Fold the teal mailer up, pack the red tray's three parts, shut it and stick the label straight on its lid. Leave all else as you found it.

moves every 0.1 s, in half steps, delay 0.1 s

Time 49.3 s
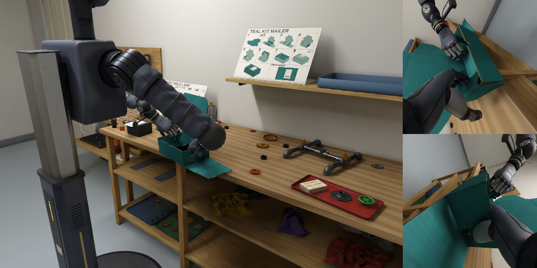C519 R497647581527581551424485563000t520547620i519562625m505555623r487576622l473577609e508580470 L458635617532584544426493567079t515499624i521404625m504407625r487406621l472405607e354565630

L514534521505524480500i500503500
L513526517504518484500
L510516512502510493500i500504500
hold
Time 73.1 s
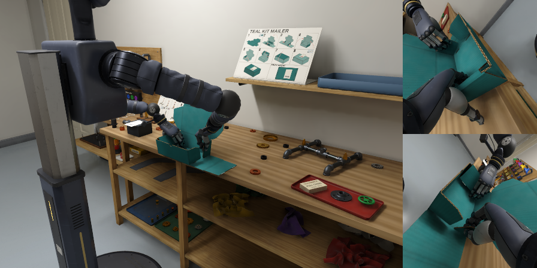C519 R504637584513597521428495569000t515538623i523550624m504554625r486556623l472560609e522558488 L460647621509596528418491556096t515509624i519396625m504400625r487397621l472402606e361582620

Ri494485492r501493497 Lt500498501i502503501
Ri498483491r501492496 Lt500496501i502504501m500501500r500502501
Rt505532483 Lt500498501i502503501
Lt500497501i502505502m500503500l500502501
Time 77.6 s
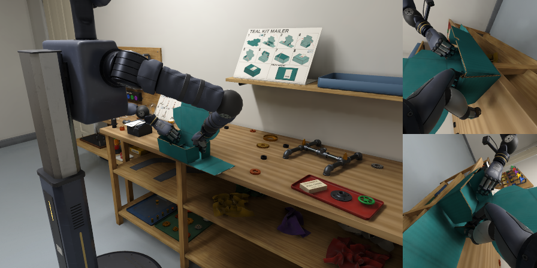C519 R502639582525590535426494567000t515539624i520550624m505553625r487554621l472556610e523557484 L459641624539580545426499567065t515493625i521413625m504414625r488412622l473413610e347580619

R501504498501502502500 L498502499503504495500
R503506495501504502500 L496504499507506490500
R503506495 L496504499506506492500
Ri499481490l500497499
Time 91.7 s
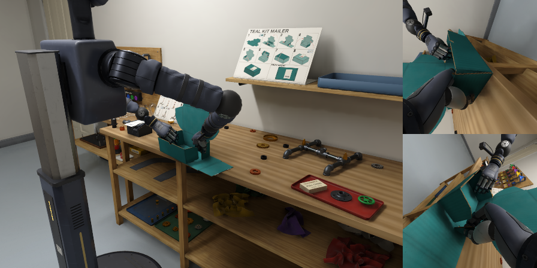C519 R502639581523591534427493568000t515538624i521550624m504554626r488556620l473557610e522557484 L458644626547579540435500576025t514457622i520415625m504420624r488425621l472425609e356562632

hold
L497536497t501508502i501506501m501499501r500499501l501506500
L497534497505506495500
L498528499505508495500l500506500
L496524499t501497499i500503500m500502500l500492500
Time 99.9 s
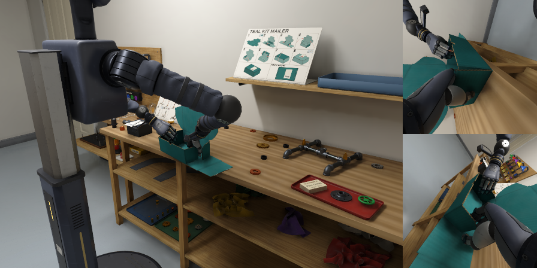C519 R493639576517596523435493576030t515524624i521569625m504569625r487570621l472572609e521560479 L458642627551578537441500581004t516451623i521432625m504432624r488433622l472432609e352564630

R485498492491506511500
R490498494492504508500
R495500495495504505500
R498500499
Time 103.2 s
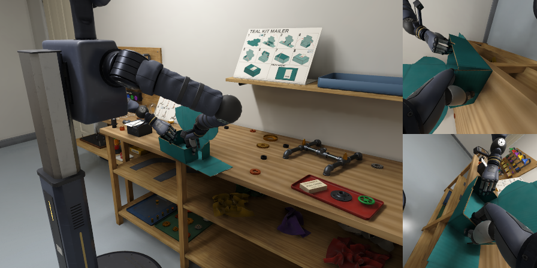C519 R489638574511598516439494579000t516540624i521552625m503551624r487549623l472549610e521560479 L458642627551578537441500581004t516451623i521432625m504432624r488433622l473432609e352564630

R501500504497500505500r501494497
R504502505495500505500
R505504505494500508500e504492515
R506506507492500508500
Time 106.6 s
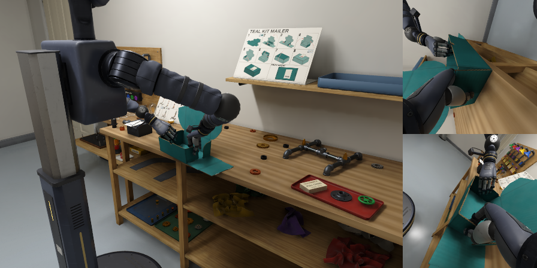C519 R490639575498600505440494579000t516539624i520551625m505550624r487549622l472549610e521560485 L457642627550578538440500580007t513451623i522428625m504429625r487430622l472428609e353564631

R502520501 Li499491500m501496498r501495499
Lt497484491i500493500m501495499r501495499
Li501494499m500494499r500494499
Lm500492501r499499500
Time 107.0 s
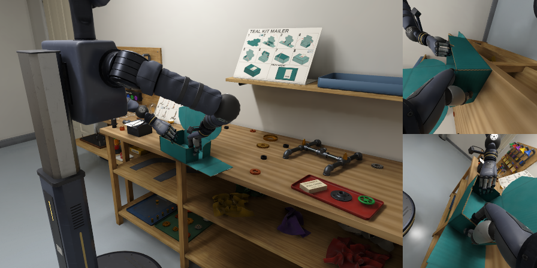C519 R491640575497600505440494580000t516539624i520551625m505551625r487549623l472549610e521561485 L457642628549578538439500579014t512449622i522417625m505421623r489423621l472422609e353563631

hold
Lm499501501r499503501
Lr499504501
Lr499504501
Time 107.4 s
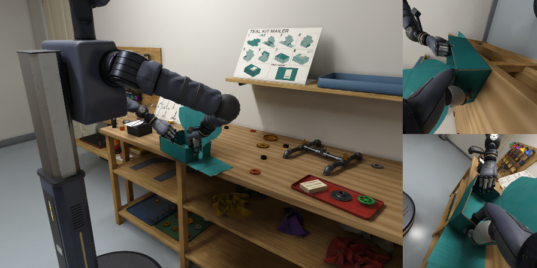C519 R491640576497600505440494580000t516539624i520551625m505551625r487549623l472549610e521561485 L457642628549578538439500579018t512449622i522415625m504417624r487422622l472422609e353563631

Lr499505501
hold
Lr501505500
Lt503510503i499506501m500504501r501502499l500504500
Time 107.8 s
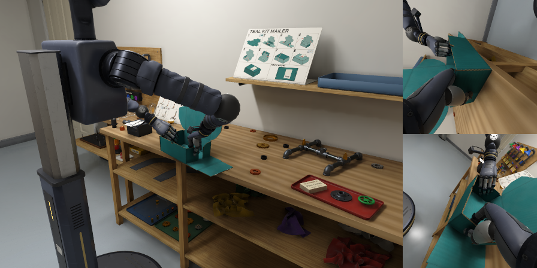C519 R491640576497600505440494580000t516539624i520551625m505551625r487549623l472549610e521561485 L457642628550578538439500580017t512449622i522415625m504419624r486424623l472422609e353563631

R501518498
R501514498 L505506495i499506500m500504500l500504500
R499510496 L503506495i499505500m500505500l500504500e502500499
R499506496 L503506495i499500500m500505500l500505500e507496502
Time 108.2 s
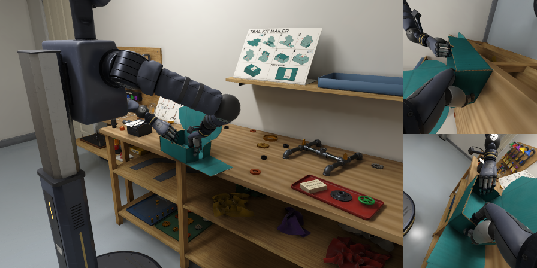C519 R491640575497600505440494580000t516539624i520551625m505551625r487549623l472549610e521561485 L458642627551577538440500580021t514458624i521420625m504423625r487426622l472426609e353564631

R497504497 L503504495i499500500m501500500r500501500l500501500e504498501
R498502499 L503504495t502487495i500506499m500502499r500503499l500496500e504500501
R498502499 L501504496502498499500t504474488i500514498m500506498r500504499e504498501
R498504499500500500500 L501504498t505465480i500520496m500510497r501505499e504498501
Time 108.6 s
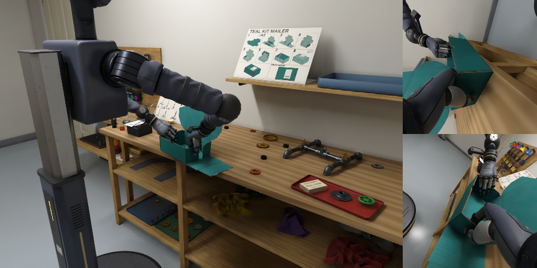C519 R491639575497600504440495580000t516539624i520551626m505551625r487549623l472549610e521560485 L459642627551577538440500580017t515456624i521423625m504425625r487428622l472427609e354562631

L503502495m500507498r500502500
Lt504467482i500513497m500506499r500504499l500502500
L504502491l500503500
Lr500504499
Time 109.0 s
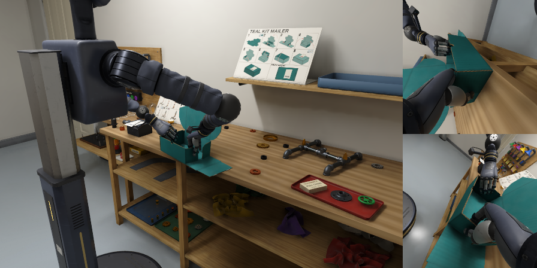C519 R490640575497600504440494580000t516539624i520551625m505551625r487549623l472549610e521560484 L458642627549578539439499579004t515451623i521432624m504431624r487431621l472426609e355561632

Li499511497
hold
Lm500505498
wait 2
Rt502520492i500488495m500495497r501496498
Rt500502500i500499500m500499500r500499500
Rt500499500i500501500m500501500r500501500l500502500
Rt500498500i499502500m500503500r500503500l500503500
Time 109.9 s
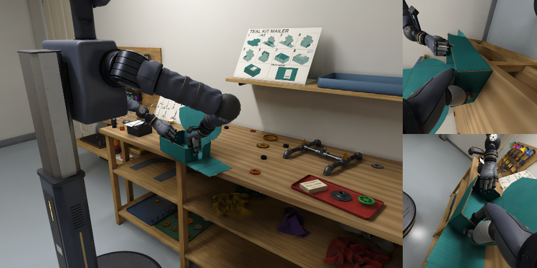C519 R490639575497600504440494580000t517538624i521552626m505551625r487550623l472549610e521560484 L458642627549578539439499579004t515450623i521432624m504431624r487432621l472428609e355560632

Rt500497499i499504499m500504499r500504500l500504500
Rt499494500i500512501m500508500r500510500l500511501
R502500499t499485500i500516500m500513500r500519500l500520500 Lt504470483m501506498r501504499
Rt499485501i501517500m500517501r500520499
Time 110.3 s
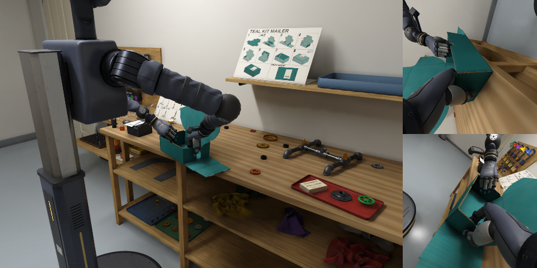C519 R490640575497600504440495580011t516533624i520560626m505558625r487557623l473558610e521560484 L459642627550577539440499580004t515450623i521431624m504430624r487430621l472428609e355561632

Rt499490500i501510499m499513500r501514499 Lt505471483
Rl500507499
hold
hold
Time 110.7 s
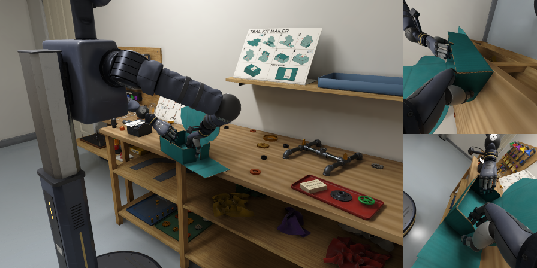C519 R491640575497600504440495580037t515521624i521573625m504573625r488574622l473574609e521560484 L459642627550577539440499580004t515449623i521431624m504430624r488430621l472428609e355561632

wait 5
R502500499
R504502499501500498500
R507502502504500493500
R508502506509500487500
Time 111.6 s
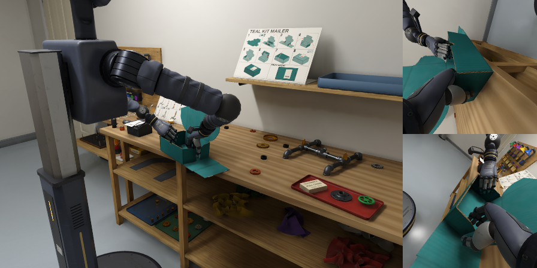C519 R491640575498600505440495580038t515520624i521573625m504573625r488574622l473576609e521560484 L459642627550577539440499580004t515449623i521431624m504430624r488430621l472428609e355561632

R513504509514500484500
R517506510517500479500
R517506510516498477500
R518504512516498477500
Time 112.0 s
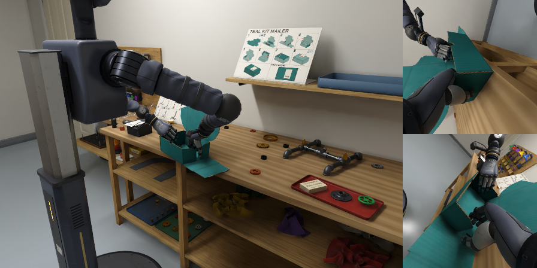C519 R494641577509599514439495579038t515520624i521573625m504573625r488574622l473576609e521560483 L459642627550577539440499580004t515449623i521431624m504430624r488430621l472428609e355561632

R518504514519500478500
R518504514519500478500 Lm500507498r500505499
R518508512516500477500
R518508512515500479500t498500500 Lt504471483r500505499
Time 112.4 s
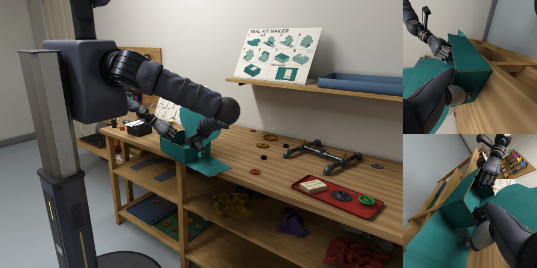C519 R498641580525593526438495578038t517520624i521573625m504573625r488574622l473576609e520563480 L458642627550577539439499579004t515450623i521431624m504431624r488431621l472428609e355561632

R515506510512498484500t497501500
R510504507509498489500 Lr500503499
Lr500501499
R502502501501500498500
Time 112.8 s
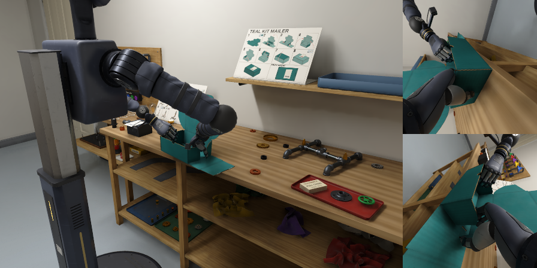C519 R501642582536587534437495578040t516519624i521573625m504573625r488574622l473576609e517568477 L458642628549578539439499579004t515450623i521432624m504432624r488432621l472428609e355560632

Rt498503500 Lr501503499
Lr501504499
Rt499501500i500495500m500496500r500495500l500494500
Rt499500500
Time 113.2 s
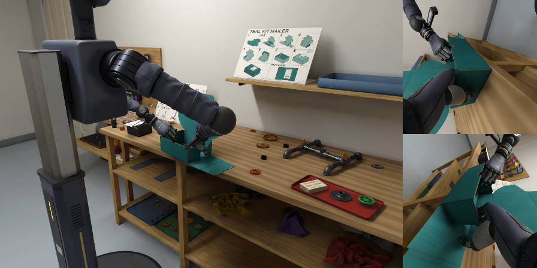C519 R502642582537586535437495578039t515519625i521573625m504573625r488574622l473575609e517569476 L458642628549578540438499579004t515450623i521431624m504432624r488432621l472428609e355560632

Ri500495500m500496501r500495500l500495500
Ri500495500m500496501r500495500l500495500
Rt500501500i500495500m500495500r500495500l500495500
Ri500495500m500494500r500495500l500495500
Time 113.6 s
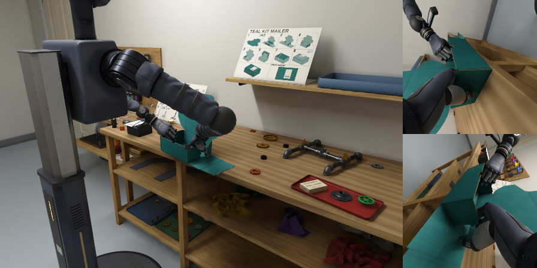C519 R502642582537586535437495578034t515518625i521566625m504567626r488567622l473568609e517569476 L458642628549578540438499579004t516450623i521432624m504432624r488432621l472428609e355560632

Ri500495500m500494500r500495500l500495500
Ri500495500m500495500r500495500l500495500
Ri500495500m500494500r500495500l500495500
Ri500495500m500494500r500495500l500495500
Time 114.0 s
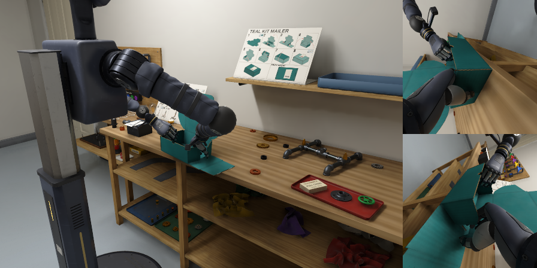C519 R502642582537586535437495578028t516518625i521560625m504560626r488561622l473562609e517569477 L458642628549578540438499579004t516450623i521431624m504432624r488432621l472428609e355560632

Ri500495500m500494500r500495500l500495500
Ri500495500m500494500r500494500l500495500
Ri500494500m500495500r500494500l500495500
Rt500512498i500497498m500498498r500494500l500495500
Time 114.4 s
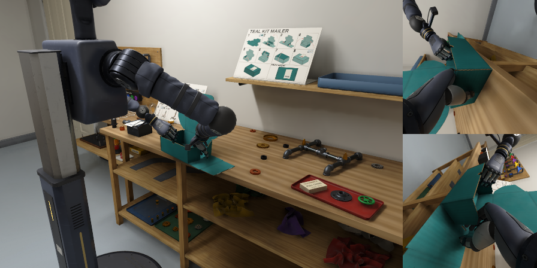C519 R502642582537586535437495578021t516518625i521554626m504553626r488554622l473555609e517569477 L458642628549578540438499579004t516450623i521431624m504432624r488432621l472428609e355560632

Ri500498498 Lt503471484
Rt499514498i500497498m500499499r500495500l500496500
Ri500498500
Rr500498499l500499500 Lt503471483
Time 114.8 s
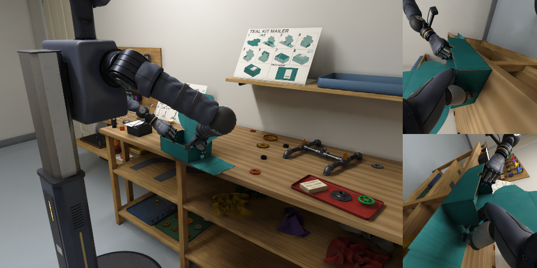C519 R502642582537586535437495578008t517528623i521550624m504551624r488549623l472551610e517569476 L458642628549578540438499579004t515451623i521432624m504432624r488433620l472428609e355560632

Rt498507499i500498500m500498500r500501498l500502499
Rt498509499i500497500m500497500
Rt499510498i500496499
Rt499510498
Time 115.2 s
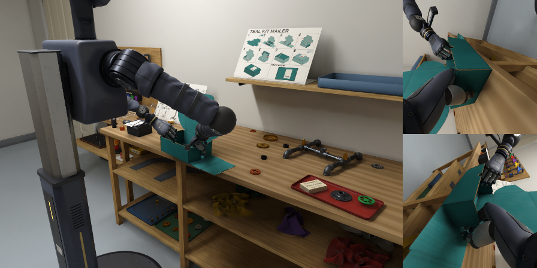C519 R502642582537586535437495578003t518530624i521548624m504549624r487551622l472553609e517569477 L458642628549578540438499579004t515451623i521432624m504432624r488433620l472428609e355560632

Rt499510497i499497498m500499499
Rt499511497i499497499m500499499l501499500
R503502503502500499500t499511497i499495499m500496499
R501504504503500497500t499512496i500494498m500495499
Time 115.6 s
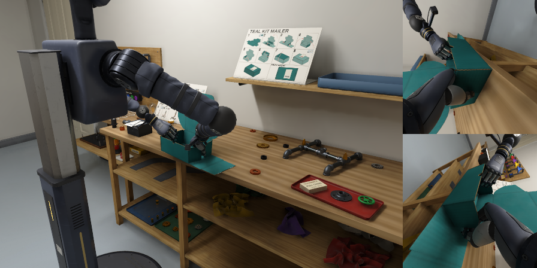C519 R501642582537586535437495577000t518534623i520546624m504548624r487552622l472554609e517569477 L458642628549578540438499579004t515451623i521432624m504432624r488433620l472428609e355560632

R499506502505500495500t499513496i500492497m501494499
R497508503507500494500t499516495i499492496m501495498r501497499 Lr500502499
R497510503507500494500t499517494
R496512501506500492500t500518494i498491496m500496498
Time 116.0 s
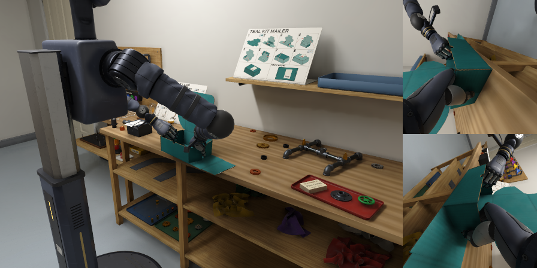C519 R501643582540584538437495577000t517535623i521545624m505545625r488550621l473553609e515572475 L458642628549578540438499579004t515451623i521432624m504432624r488433620l472428609e355560632

R498512501506500492500t500518493m500496497 Lr500503499
R499512502506500492500t501519493i499489495m500495497l500499500
R499512502507500494500t501519493i499489495r500498499
R499514502507500494500t501520492m501494497
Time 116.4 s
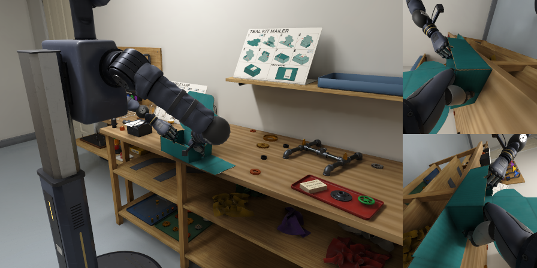C519 R500644582544579542436495577000t516537623i522544624m503545624r488550621l473553609e512576473 L458642628549578540438499579004t515451623i521432624m504432624r488433620l472428609e355560632

R499516502505500495500t502522491l500499500 Lt502471483
R499514502503502495500t503523490i498488494m502493496
R501514502t503524490
R501514502500500500500i499487494l500499500
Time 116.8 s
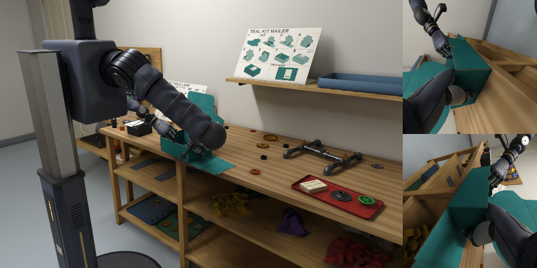C519 R500644582548576544436495577000t515537623i520544623m503545625r488549621l473552609e508580470 L458642628549578540438499579004t515451623i521432624m504432624r488433620l472428609e355560632

Rt504525489i498487493m502492495
Rt504526488i498486493 Li500510497
Rt503521492i499489495m501494497
R501512502t501507498i500496498m498498499 Lm500505497
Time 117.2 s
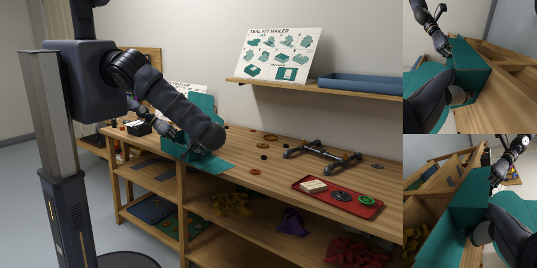C519 R500644582548576545436495577000t515538622i520544623m506545624r488549621l473551609e508580470 L458642628549578540438499579004t515451623i521432624m504432624r488433620l472428609e355560632

R502510501499498502500t500499500i500501500m498501500r500501500l500501500
R502508501497496505500t500498500i500502501m499503500r500503500l500503500
R504504501495496505500t501497500i500502501m499504500r500504500l500504500 Lt502471484
R506502498495496504500t501496500i500503500m499505500r500505500l500505500
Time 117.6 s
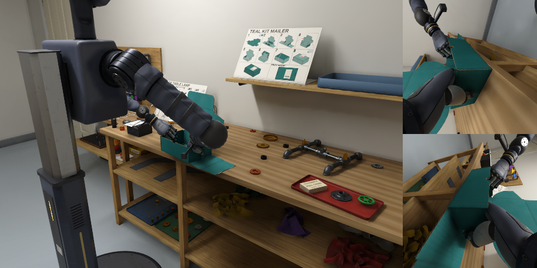C519 R499644582546577545435495576000t514535623i520547624m504547624r488550620l473553609e509579471 L458642628549578540438499579004t515451623i521432624m504432623r488433620l472428609e355560632

R508500498497496503500t501486501i500516501m499514500r500514501l500514500
R506498498497496505500t500476501i500523502m499525502r500519501l500516501
R506496498495496505500t500475500i500522500m500519501r499515501
R504496499495496504500t500480499i500514499m501511500r500508500l500510500
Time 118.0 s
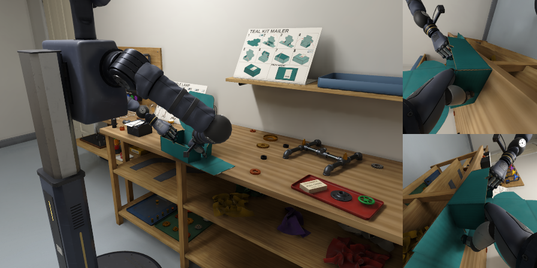C519 R500644582542579544433495574032t516518624i521564626m502566625r488567621l473568610e513575472 L458642628549578539438499579004t515450623i521431624m504432623r488432620l472428609e355560632

R504496501495496504500t499489499m502504499r500505500l499507499 Lt502472484i499511497
R507496504495496505500t499496500m501503500 Lt502473485m500507498
R513494509493496506500t499501501
R517496516490496509500t499504501
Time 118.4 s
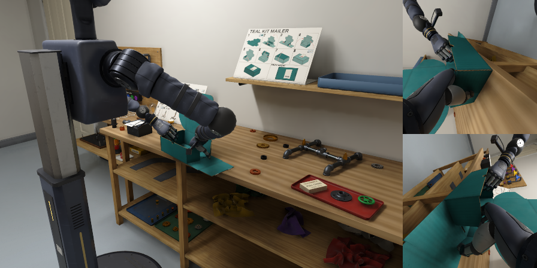C519 R501643582539582542431495573056t516502623i521573625m504573625r487574621l472576609e516569475 L459642627550578539439499579004t515450623i520431624m504431623r488432620l472428609e355561632

R520496521490496509500t498507501
R520496519491496507500t498508500 Lt503472484m501506498
R514498515493498504500t497510500
Rt497511500
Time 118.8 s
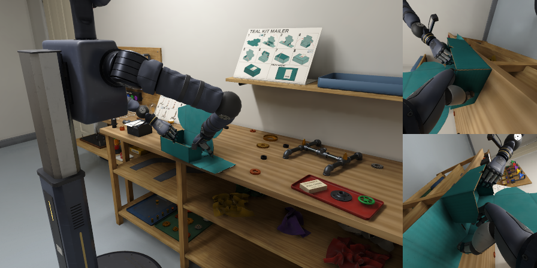C519 R505642585534587537430497571053t517505624i521573625m504573625r487574621l472576609e522558485 L458642628549578539439499579004t515451623i520432624m504432623r488433620l472428609e355560632

R501500504t497512500
Rt497512500
Rt497512500 Lt502471483r500501500
Rt497511500 Li500510497
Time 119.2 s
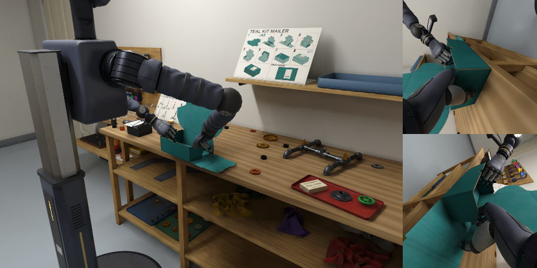C519 R506642585533587535430497572047t516511624i521573625m504573625r487574621l472576609e523556488 L458642628549578540438499579004t515451624i520432624m504433623r488434620l472428609e355560632

Lt502470483
Rt497508499 Lm500504498
Lr500499500
Re497510497
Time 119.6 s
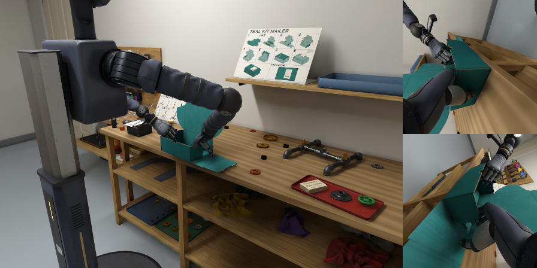C519 R506642585533587535430498572044t515515625i521573625m504573625r487574621l472576609e523556488 L458642628548578540438499578004t515452624i520432624m504433623r488434620l472428609e355560633

Re492524488 Lr500499501
Rt497506499e489532482 L506504484r500501500
Re487532485
Rt497505499 Lr500499500
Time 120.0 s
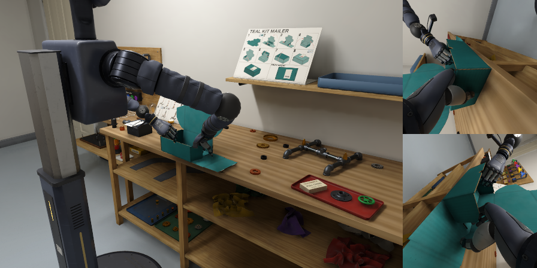C519 R506642585533587535430498572042t515516624i521573625m504573625r487574621l472576609e521560485 L458642628548578540438499578004t515452624i520432624m504433623r488433621l472428609e355560633

Lr500499501
Rt497504499
hold
Rt497504499 Lr500499500
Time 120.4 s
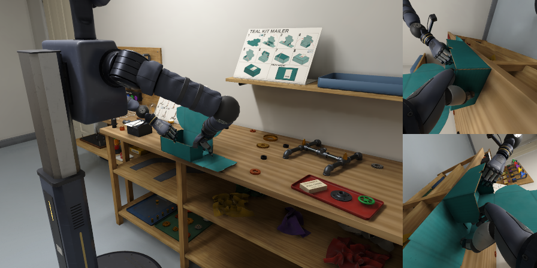C519 R506642585533587535430498571043t515515624i521573625m504573625r487574621l472576609e520562484 L458642628548578540438499578004t515452624i520432624m504433623r488433621l472428609e355560633

Rt499504500i500496500m500495500r500495500l500494500 Lr500498500
R497502505t500502500
R498502507501498502500i501496500m500495500r500495500l500494500 Lr500501500
R498502509501496502500t500502500i501496500m500495500r500495500l500495500 Lr500503499
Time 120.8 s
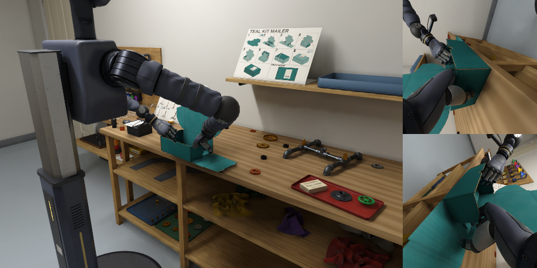C519 R506642585533587536430497571041t515514624i521570625m504569625r487570621l472571609e520562484 L458642628548578540438499578004t515452624i520432624m504433623r488431621l472428609e355560633

R501500510t500502500i500496500m500495500r500495500l500495500
R499500513t499503500i500496500m500495500r500495500l500495500 Lr500499500
R499502511500496500500i500496500m500495500r500495500l500495500 Lr500499500
R499502511t498504500i500496500m500495500r500495500l500495500 Lt501470483
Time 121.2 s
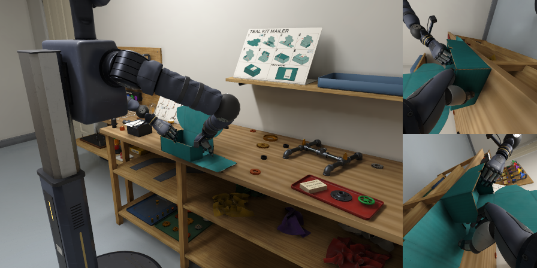C519 R506642586532588536429497571040t517510624i521565625m504564625r487564621l472566609e521561486 L458642628548578540438499578004t515452624i520432624m504433623r488433621l472428609e355560633

Ri500496500m500495500r500495500l500495500 Lr500501500
Ri500496500m500495500r500495500l500495500 Lm500504499r500502500
Ri500496500m500495500r500495500l500495500 Lr500501500
R497502505i500496500m500495500r500495500l500495500 Lr500499500
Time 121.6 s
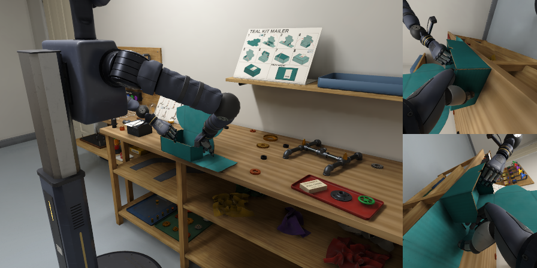C519 R506642587532588536429498570035t518509625i521560625m504557625r487558622l472559609e521560487 L458642628548578540438499578004t515452624i520432624m504433623r488434621l472428609e355559633

Ri500495500m500495500r500495500l500495500 Lr500497501
Ri500495500m500496500r500496500 Lr500498501
Ri500495500 Lr500501500
Rt498509500i500496500r500498500l500498500 Lr500501500
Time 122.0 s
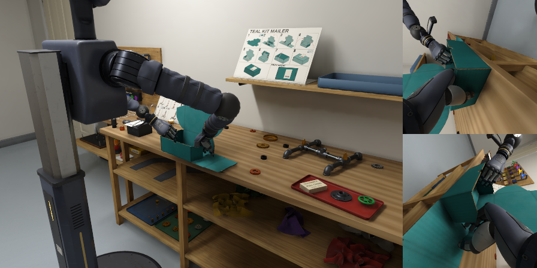C519 R506642587532588536429498570030t517508625i521554625m504552625r487552622l472553609e521560487 L458642628548578540438499578004t515452624i520432624m504433623r488431622l472428609e355559633

Rt498516499i500498499m500498499r500496500l500497500
Rl500497500 Lr500499500
Lr500498500
hold
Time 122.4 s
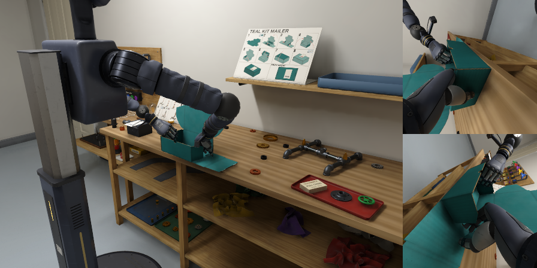C519 R506642587532588536429498570022t518514625i521551625m504550625r487549622l472551609e521560487 L458642628548578540437499578004t515452624i520433624m504434623r488432621l472428609e355559633

Lr500501500
Rt497508499 Lr500504499
Lr500503499
Lr500499500
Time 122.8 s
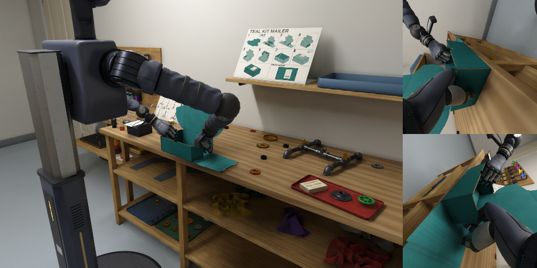C519 R506642587532588536429498570018t518518624i521552624m504549625r487548622l472550609e521560487 L458642629548578540437498578004t515452624i520433624m504434623r488433621l472428609e355559633

Rt497505500i500504501m500505501r500505501l499504501 Lr500497501
R499502502502498501500t497500500i500516502m500513501r499518502l497517502 Lr500498501
R500502500t497496500i500526501m500525502r499527501l498525501 Lr500501500
R499502498502498499500t497495499i500520500m500525500r500529500l500525500
R499502498502498499500t497497499i500515499r501517498l502516499 Lr500500499
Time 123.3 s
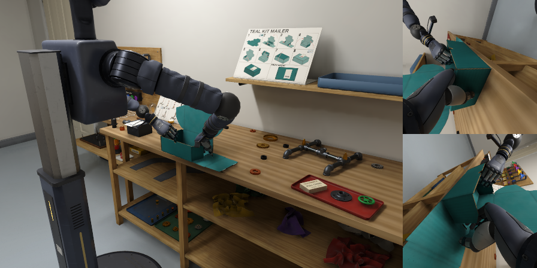C519 R506642587532587537428497570029t518516625i521561626m504558625r487558623l470560611e521560487 L458642629548578540437498578004t515452624i520433624m504434623r488431622l472428609e356559633

R501502496m500509499r501509498l501510498 Lr500499500
R503500495502498501500t497502500l502505499
R500500494t497504500r500501500l501503499 Lr500502500
R500500494502498499500t497506500
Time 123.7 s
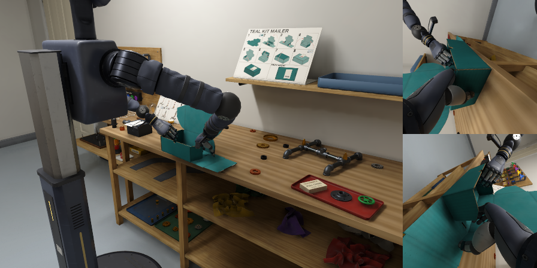C519 R507642586532587538428496569058t516508624i521581625m504580625r487582621l472583609e522559485 L458642628549578539438499579004t515451623i520432624m504433623r488432621l472428609e355560632

R500500494t497507500e500502492 Lt501470483r500501500
R504502499500494500500t497507500e500498500 L503504487501504496500r500498500
R508502506498490499500e502492514
R509502516496488495500t497506500e500496523
